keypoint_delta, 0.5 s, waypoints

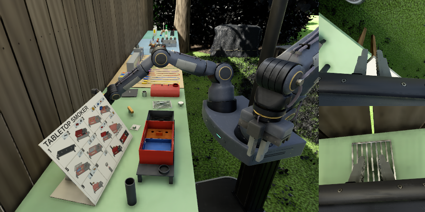R -398 620 1000, -67 74 5, 8 0 100, 26. L 257 377 412, 0 100 0, 55 0 -84, 16. Base. Camera 675, 0 48 88, 100 1 0

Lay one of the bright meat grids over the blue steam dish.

R500532499501501501501501501 L500500500 B500500500
